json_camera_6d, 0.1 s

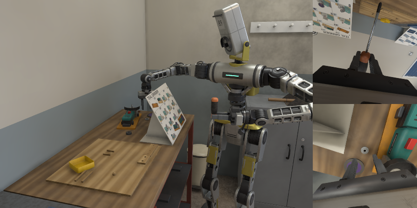R -68 26 1743, 1 96 28, -96 9 -28, 46. L 270 55 1163, -99 -4 16, -16 27 -95, 26. Base. Camera 584, -1 -96 -27
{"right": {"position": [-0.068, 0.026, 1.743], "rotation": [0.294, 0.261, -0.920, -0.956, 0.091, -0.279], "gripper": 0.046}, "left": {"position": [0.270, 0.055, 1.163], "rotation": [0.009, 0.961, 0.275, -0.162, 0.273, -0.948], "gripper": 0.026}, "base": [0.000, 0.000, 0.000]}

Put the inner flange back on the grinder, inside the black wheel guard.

{"right": {"position": [-0.066, 0.048, 1.747], "rotation": [0.416, 0.239, -0.877, -0.909, 0.125, -0.397], "gripper": 0.046}, "left": {"position": [0.270, 0.054, 1.163], "rotation": [0.008, 0.961, 0.275, -0.163, 0.272, -0.948], "gripper": 0.001}, "base": [0.000, 0.000, 0.000]}
